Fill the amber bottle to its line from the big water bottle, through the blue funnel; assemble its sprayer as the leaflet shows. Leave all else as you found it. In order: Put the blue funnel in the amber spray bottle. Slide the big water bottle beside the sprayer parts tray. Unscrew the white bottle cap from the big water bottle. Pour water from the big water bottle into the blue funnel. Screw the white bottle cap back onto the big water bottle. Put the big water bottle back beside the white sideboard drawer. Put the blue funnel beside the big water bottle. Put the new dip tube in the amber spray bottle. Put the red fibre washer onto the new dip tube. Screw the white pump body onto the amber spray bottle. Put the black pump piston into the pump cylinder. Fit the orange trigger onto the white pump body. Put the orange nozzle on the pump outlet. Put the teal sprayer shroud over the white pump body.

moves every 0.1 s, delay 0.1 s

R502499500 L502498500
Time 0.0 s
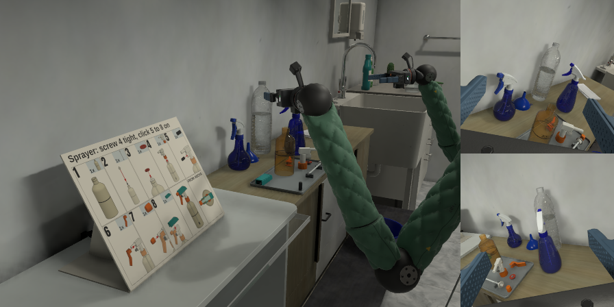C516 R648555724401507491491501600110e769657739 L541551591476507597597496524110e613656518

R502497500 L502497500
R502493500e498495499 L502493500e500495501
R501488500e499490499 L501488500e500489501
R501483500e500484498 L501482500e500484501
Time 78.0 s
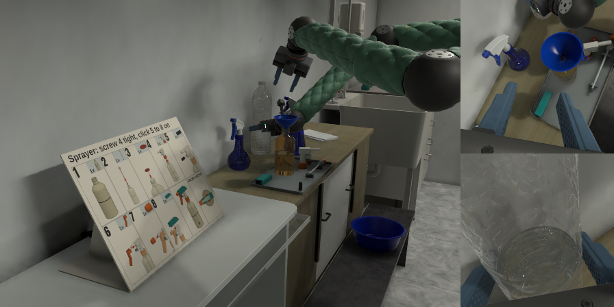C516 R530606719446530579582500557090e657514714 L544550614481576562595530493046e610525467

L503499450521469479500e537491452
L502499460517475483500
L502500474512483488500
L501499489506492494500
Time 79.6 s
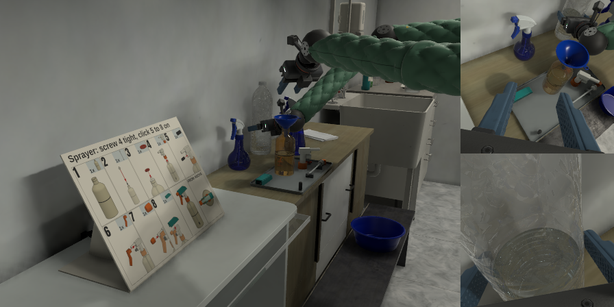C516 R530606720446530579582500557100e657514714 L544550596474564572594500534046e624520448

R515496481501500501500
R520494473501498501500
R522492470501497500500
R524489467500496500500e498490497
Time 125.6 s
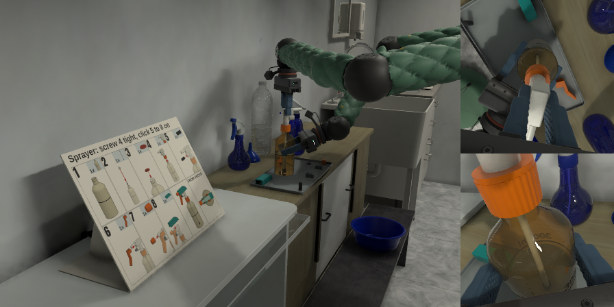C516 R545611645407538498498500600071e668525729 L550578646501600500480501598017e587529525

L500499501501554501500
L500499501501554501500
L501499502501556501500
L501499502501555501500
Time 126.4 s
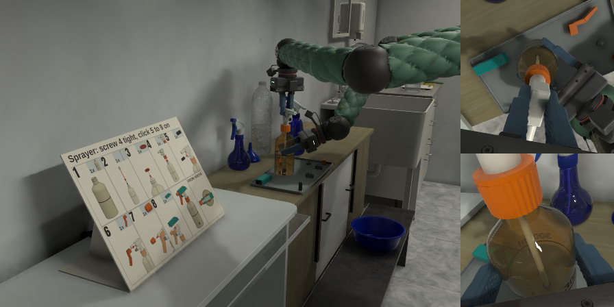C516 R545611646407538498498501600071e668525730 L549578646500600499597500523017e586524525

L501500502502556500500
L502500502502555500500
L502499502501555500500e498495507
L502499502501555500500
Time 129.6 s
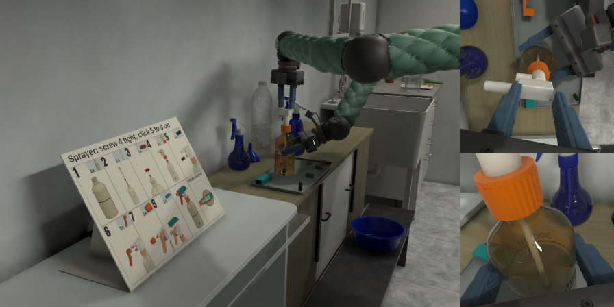C516 R545611645407537498497500600071e668525730 L549572646500600501585500447036e586519524

L502498501500444500500
L502498501500445500500e499504509
L502499500500445500500
L501498500500445500500
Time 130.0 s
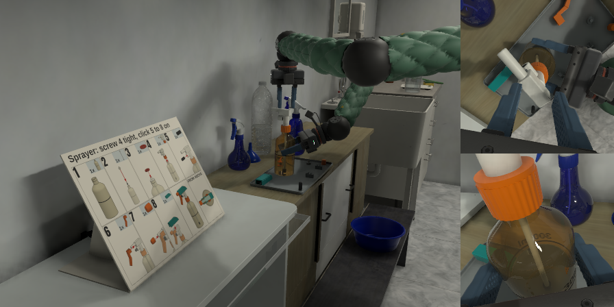C516 R545611645407537498497500600071e668525730 L549571646500600501598500522036e586520524

L502499500499443500500
L501500501499448500496
L502509501500466500500
L502516500500486501500
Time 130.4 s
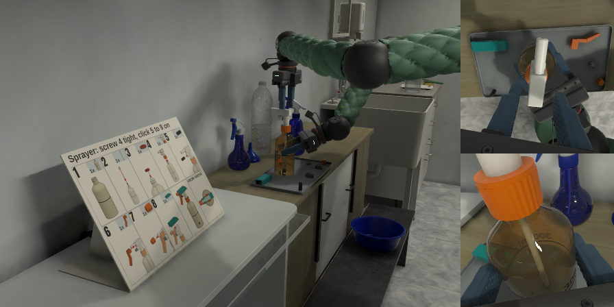C516 R545611645407537498497500600071e668525730 L549573646500600500562500579032e586523525

L502515500
L501509501
hold
L502500500500500500468
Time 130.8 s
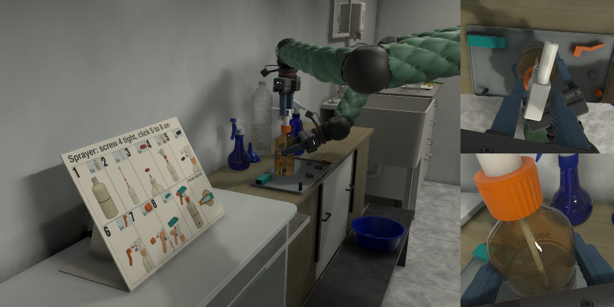C516 R545611645407537498497500600071e668525730 L549578646500600500560500580032e587525525

L502498500
hold
hold
L502498501500504500500
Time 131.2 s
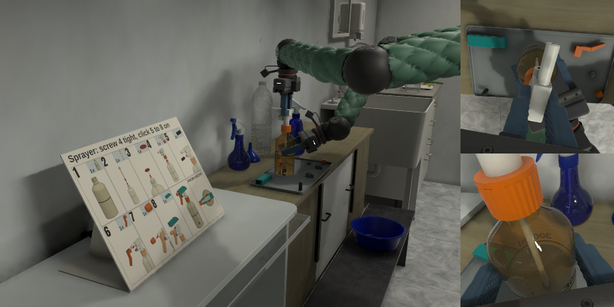C516 R545611645407537498497500600071e668526730 L549578646499600500560500580017e587525524

L502498501500522500500
L502498501500542500500
L502498500500553500500
L501498500500555500500
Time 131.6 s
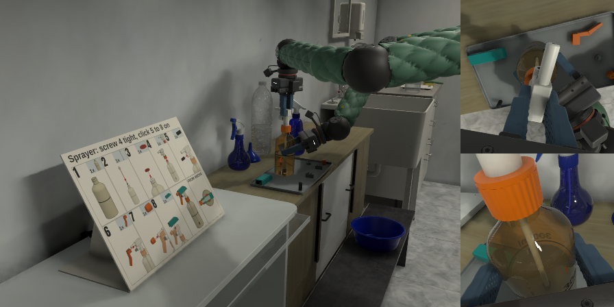C516 R545611645407537498497500600071e668525730 L549578646500600500590500543017e586524524

L501498500500556500500
L501498500500555500500
L501498500500556501500
L501498500500555501500e498495508
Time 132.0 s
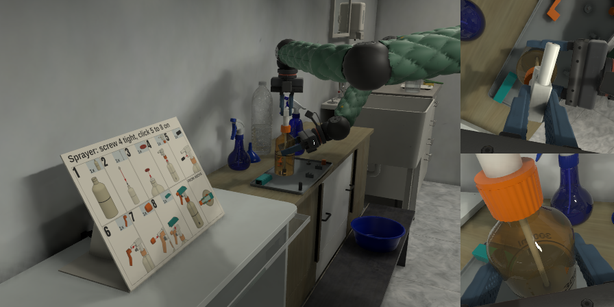C516 R545611645407538498497500600071e668525729 L550578646501600500594500465017e586522524

L500498500500555501500
L500498501500555501500
L500499501500555501500
L500499501500555501500
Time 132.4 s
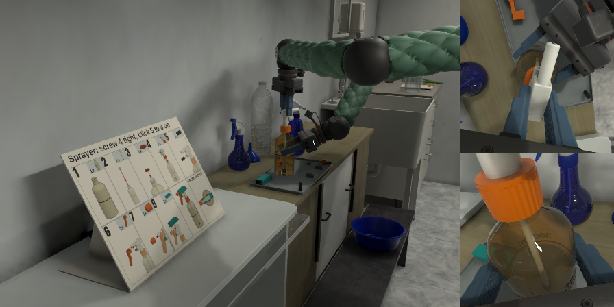C516 R545611645408538498498500600071e668525729 L550578646501600500542499409017e586519525

L500499501501555501500
L500499501501554501500
L500499501501544501500
L500499501501532501500
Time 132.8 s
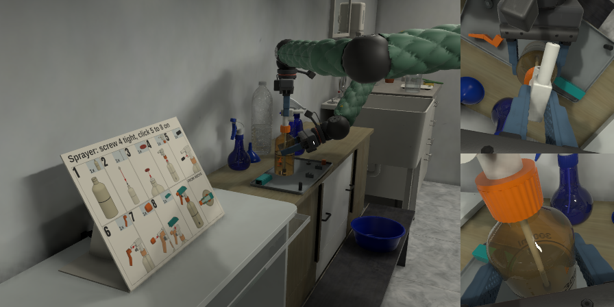C516 R545611646408538498498501600071e668525729 L550578646501600499471500404017e586518525

L500499502501525501500
L500499502501523501500
L501499502501515502500
hold
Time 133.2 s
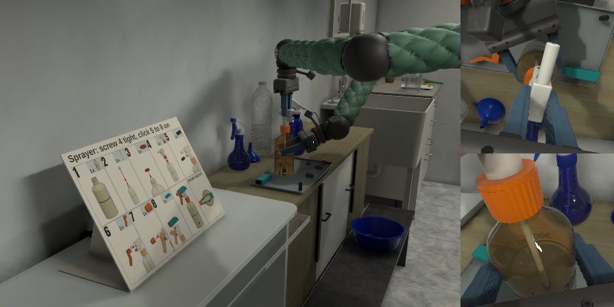C516 R545611646408538498499501600071e668525729 L549578646501600499445500416017e586518525

hold
L500499502501502501500
hold
hold
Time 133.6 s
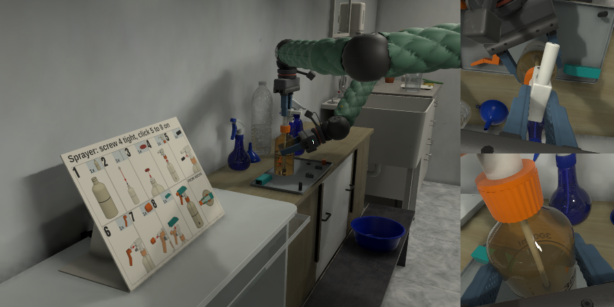C516 R545611646408538499499501600071e668525729 L549578646501600499444500417017e586517525

R503499499501498501525
hold
hold
hold
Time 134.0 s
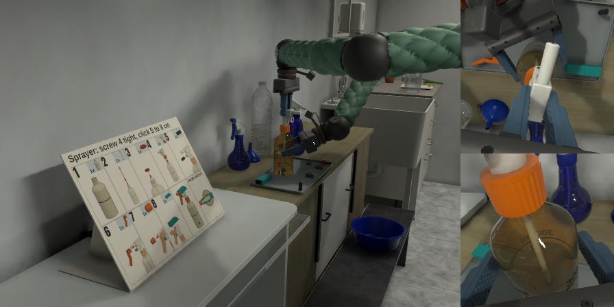C516 R545611645408538498498501600096e668526729 L549579646500600499442500418017e586518525

L502498500
hold
hold
hold
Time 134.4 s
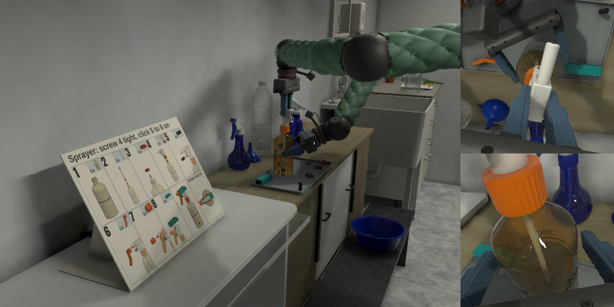C516 R545611645407538498497500600096e668525730 L549579646500600500443500418017e586518525

hold
hold
R502497500
hold
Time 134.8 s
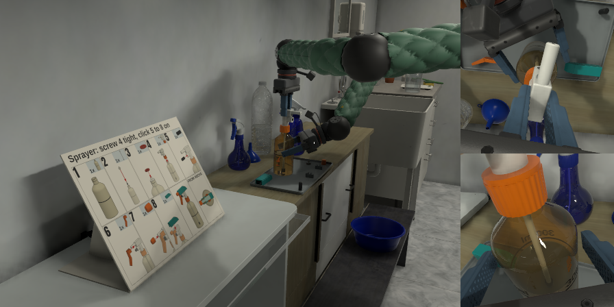C516 R545611645407538498497500600096e668525730 L549579646500600500443500418017e586518524

hold
hold
R517497501e503501504 L501485500
R533495502e508499512 L499472499500498500500e499489505
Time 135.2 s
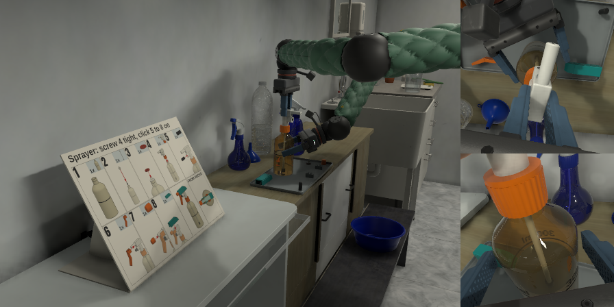C516 R546610645407538498497500600096e668525730 L549578646500600500443500418017e586518524

R542493503e512500516 L490470494501491501500
R540493502e512501515 L479478488500483501500
R526496501e507503508 L467490480500476500500
Re501504500 L459495477500471500500
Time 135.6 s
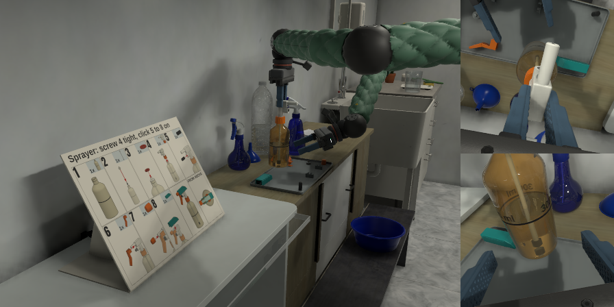C516 R562608646407537497497500600096e674523738 L541569642500600500461500408017e585513522

L455499474500469501500
R500500500 L457499476500469500500
L458498476500469500500
L459498476500469500500
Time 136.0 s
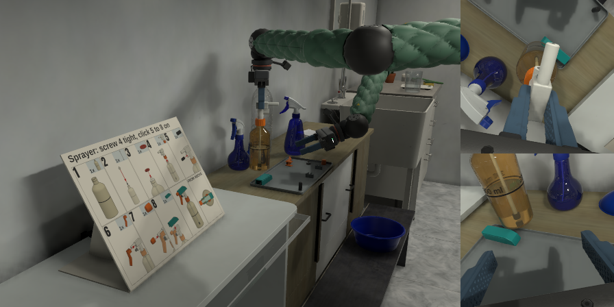C516 R561609646407538498497500600096e674523738 L524570632501600500500500400017e586513521

L462499478500471501500
L465503479500473501500
L476512486500482501500
L489520493500491500500
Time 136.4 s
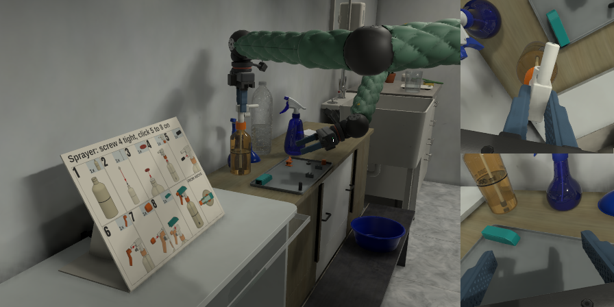C516 R562608646407538498497500600096e674523738 L508571623500600500539500408017e586513521

L498519499
L501513501
hold
L503499500
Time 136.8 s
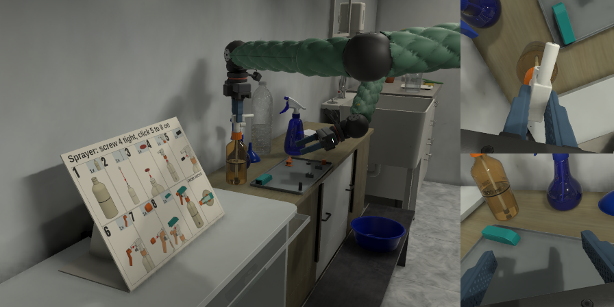C516 R562609646407538498497500600096e674523738 L506579622500600500543500410017e586517522

hold
L502498500
hold
hold
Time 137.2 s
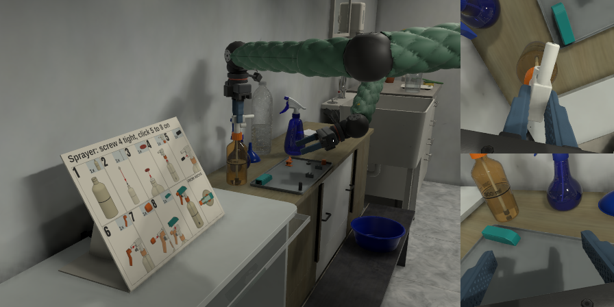C516 R562608646407538498497500600096e674523738 L506580622500600500542500409017e586517522

L502497501
hold
hold
hold
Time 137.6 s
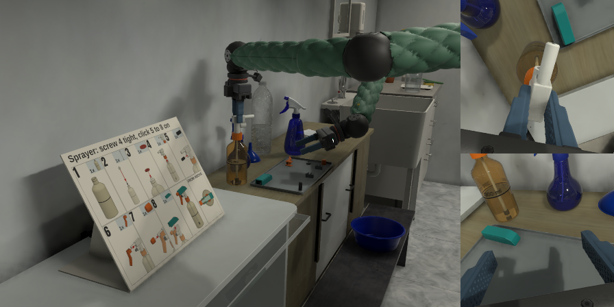C516 R562609646407538498497500600096e674523738 L507580623500600500542500409017e586517522

R500502487500502497460
R499505473499504493460
R498509457499507490460
R497511452499508488460e467502451
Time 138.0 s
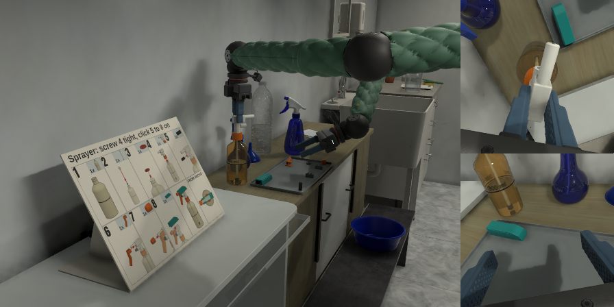C516 R561610639410543501501501600083e670523733 L507580623500600500542500409017e586517522

R498512446499509486471
R497511446499509486500
R499512445499509485500
R499511450499509486500
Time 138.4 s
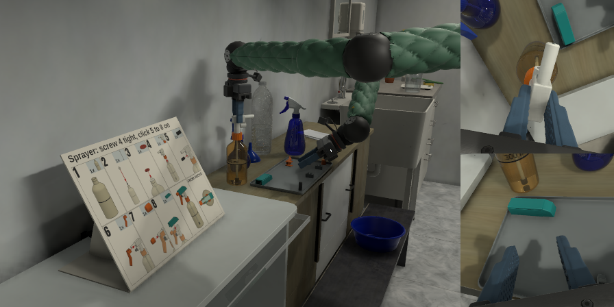C516 R559617615422562512515501599044e655525708 L507580622501600501542500409017e586517522

R499507460499507489500
R500505472499505493500
R501501488
R502499496
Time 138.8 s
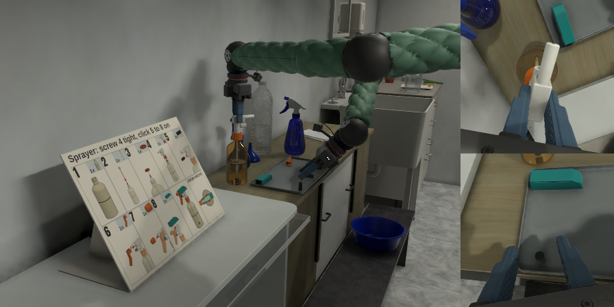C516 R558620602431570516523500597044e650528695 L507580623500600500542500409017e586517522

R501498501500500500500
hold
R501499500500500500479
R501506501
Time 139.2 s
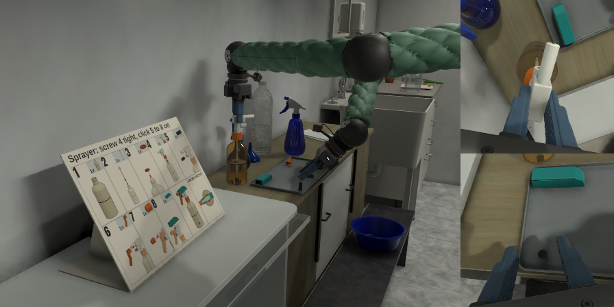C516 R558620602431570516523500597044e650528695 L507580623500600500542500409017e586517522

R499513503
R498515503
R498512502
R500508501
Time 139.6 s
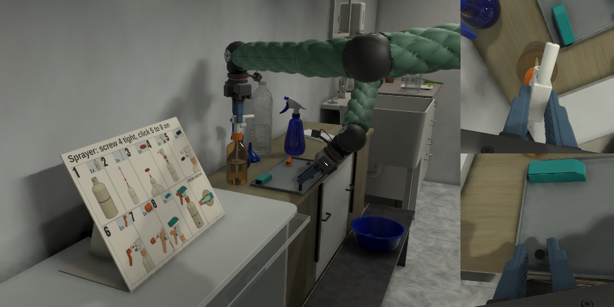C516 R557625603431570516523500597023e650531694 L507580622500600501542500409017e586517522

R501502501
R501498501500500500500
R501498501500500499477
R502498500
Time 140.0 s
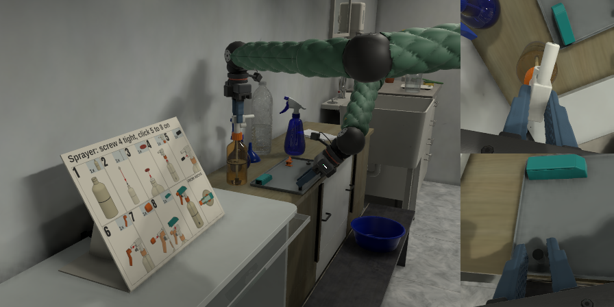C516 R557627603431571516523500597023e651532693 L507580622500600500542500409017e586517522

hold
hold
hold
hold
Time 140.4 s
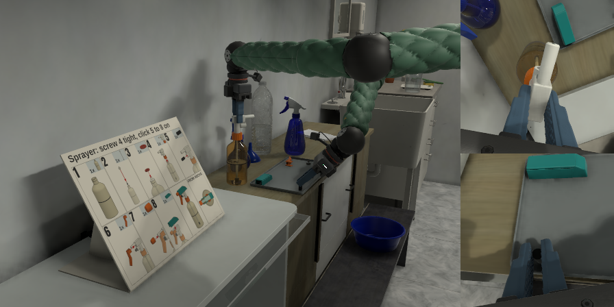C516 R557627603432571516523500597011e651532693 L507580623500600500542500409017e586517522

hold
hold
R501494501
R501488501e498496497
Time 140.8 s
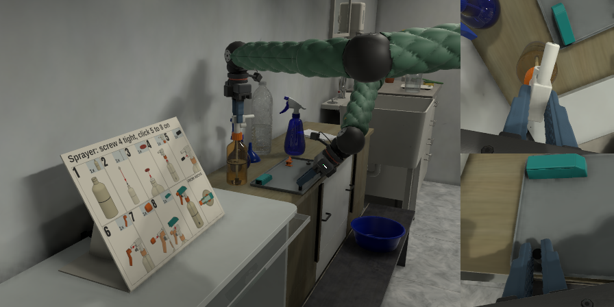C516 R557626603432571516523500597011e651532694 L507580623500600500542500409017e586517522

R501480501499501501500e498491499
R502472500498502502500
R500457500491510509500
R498446502484518517500
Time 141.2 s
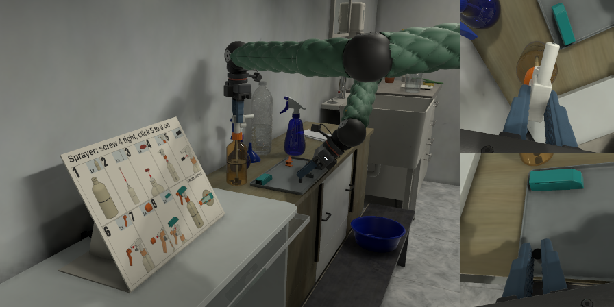C516 R556615603429568517528506596011e651527696 L507580623500600501542500409017e586517522

R491446508477524524500
R482452514473525528500
R471462523470525530500e513538508
R462470530469523532500e513541503
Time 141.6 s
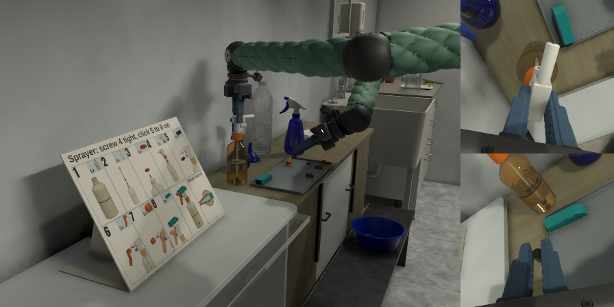C516 R549596608415547523547551572011e655536703 L507580623500600500542500409017e586517522

R457477534469519532500e513543498
R456479536468516533500e514543495
R455478537466513534500e513542490
R459479535467510533500e509537484
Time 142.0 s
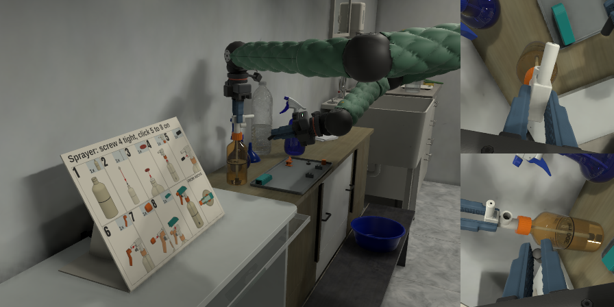C516 R533588620407522529532588534011e659548703 L507580623501600501542500409017e586517522

R468484529474507527500e505528482
R479489520482504519500
R490493509491502510500
R498496504
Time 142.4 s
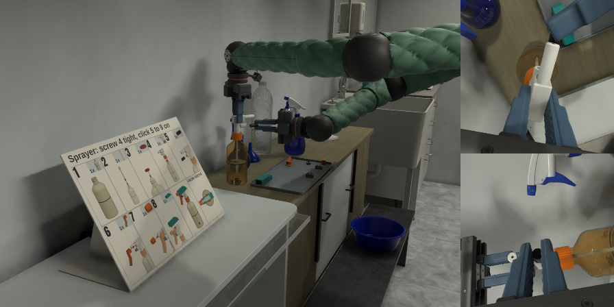C516 R520583631406500534501600501010e663559699 L507580623500600501542500409017e586517522

hold
hold
R497498498
R493498496
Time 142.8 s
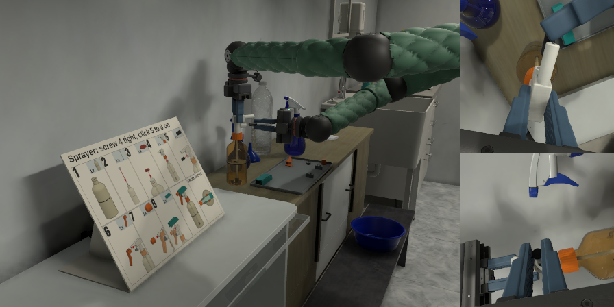C516 R521583631406500534500600500010e663559699 L507580623500600501542500409017e586517522

R491497495499500500500
R493498497
R495498497
R496498498
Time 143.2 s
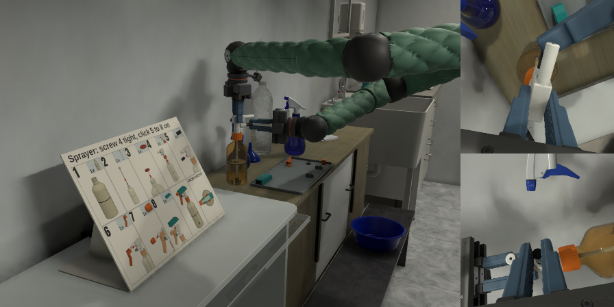C516 R517583629406500534500600500010e661559695 L506580622500600501543500410017e586517522

R497498499
hold
hold
R498498499
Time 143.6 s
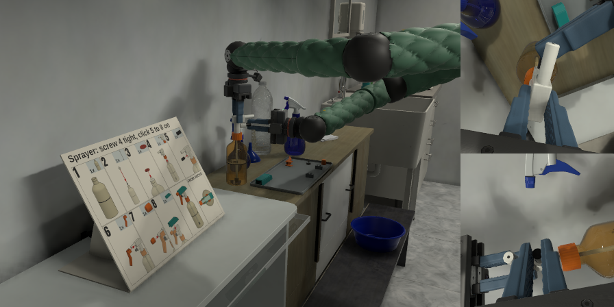C516 R515583629406500534500600500010e660559694 L506580623500600500542500409017e586517522

R493498497
R490498495
R491498495
R493498497500500500500
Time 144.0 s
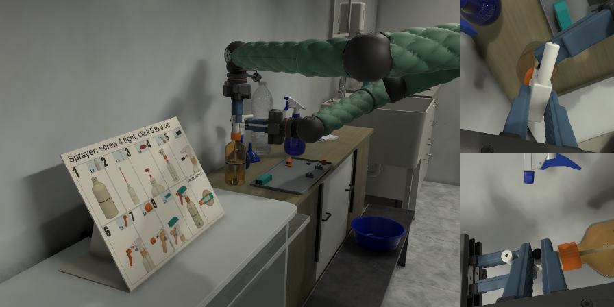C516 R513582627406500535500600500010e659558690 L505579622498600500543501410017e586517522

L507497504
hold
hold
R503498503
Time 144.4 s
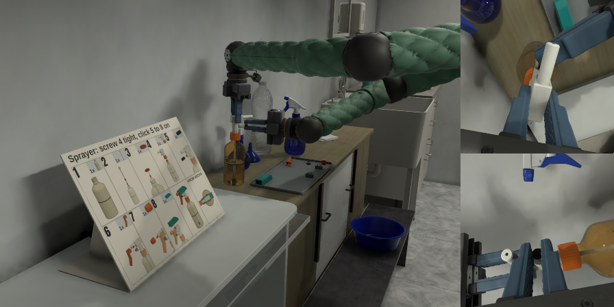C516 R513582627406500535500600499011e659559690 L505579622498600500543501410017e586517522

R509498505e499499501
R508498505e500499500
R505498503
hold
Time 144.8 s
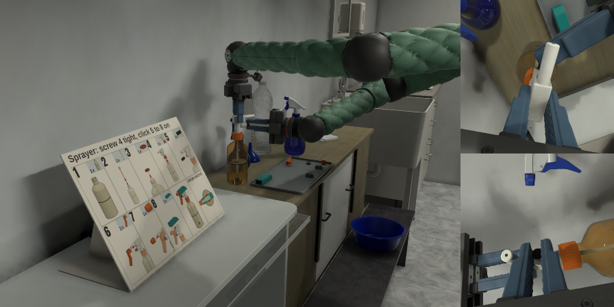C516 R514582628406500534500600500011e660558693 L507580623501600501542500409017e586517522

hold
R501498500500501500510
R499498499500501500509
hold
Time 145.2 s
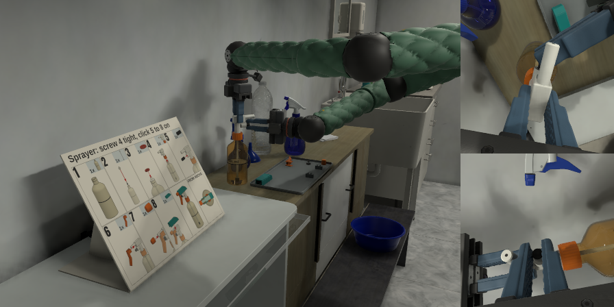C516 R514582628406500535500600500021e659558692 L507580623500600501542500409017e586517522

hold
hold
hold
R501498500
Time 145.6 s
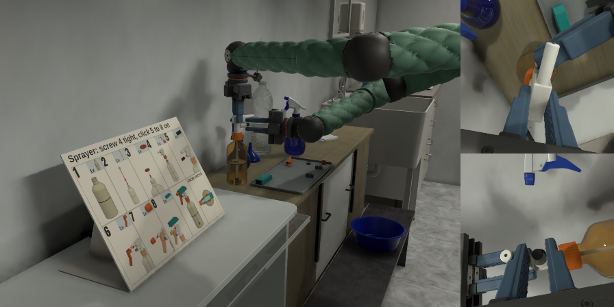C516 R514582628406500535500600500020e659558692 L507579623500600500542500409017e586517522

hold
hold
hold
R515498507
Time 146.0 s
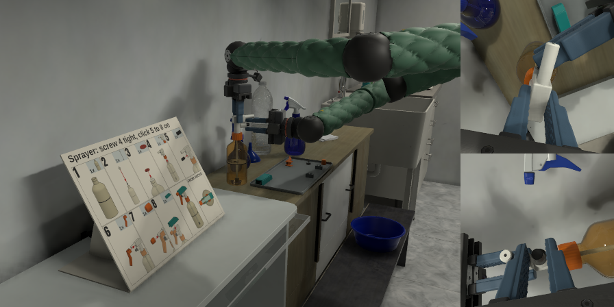C516 R514582628406500535500600500020e659558692 L507580622500600501542500409017e586517522

R528499515500501499524
R538507528502505493500e513507527
R540516537505510484500e512504524
R538528547508517473500e508503515
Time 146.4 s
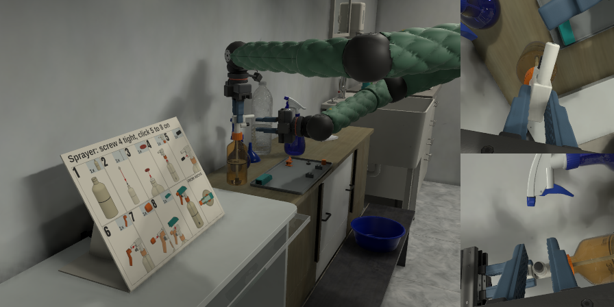C516 R525585636408506539507600501034e664560701 L507580623500600500542500409017e586517522

R535536552509521465500e502502503
R535541554509521458500e499500499
R535540553507518455500
R536539552504514453500
